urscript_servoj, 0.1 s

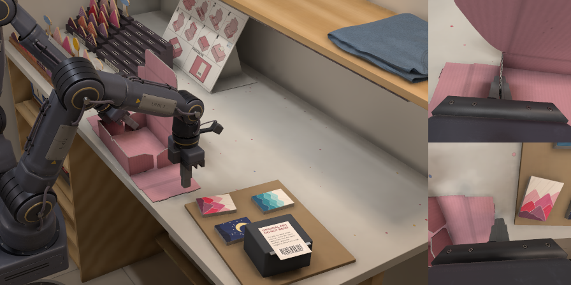R joints -6 20 -10 97 -18 64 6, 453 -272 47, 0 0 -100, -1 -100 0, 0. L joints -50 26 -33 124 -93 16 104, 485 107 24, 66 -1 -75, -2 -100 0, 2. Torso joints 357. Base. Camera -262 -1525 1043, 46 72 -52, 85 -53 2
servoj([-0.1057, 0.3486, -0.1697, 1.6940, -0.3227, 1.1083, 0.0998]) # right
rq_move(255) # right
servoj([-0.8719, 0.4613, -0.5699, 2.1710, -1.6154, 0.2785, 1.8094]) # left
rq_move(250) # left
set_torso([0.357])
set_base([0.000, 0.000, 0.0000])

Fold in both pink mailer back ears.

servoj([-0.0871, 0.3759, -0.1776, 1.7201, -0.3280, 1.0466, 0.0941]) # right
rq_move(247) # right
servoj([-0.8722, 0.4682, -0.5714, 2.1707, -1.6422, 0.2828, 1.8379]) # left
rq_move(248) # left
set_base([0.000, 0.000, -0.0001])
